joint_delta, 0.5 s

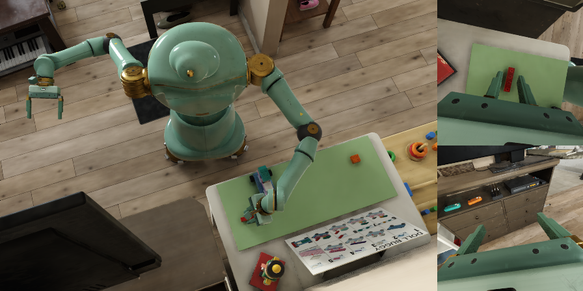R joints -47 17 93 107 -74 74 -86, 182 -641 155, 93 -12 -36, -9 -99 10, 110. L joints 104 33 -84 74 -104 87 -67, 665 140 72, 6 -41 -91, -99 -17 1, 32. Torso joints 142. Base. Camera 937 5 1635, -35 3 -94, 11 99 -1

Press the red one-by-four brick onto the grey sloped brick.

L474506499507496473497500
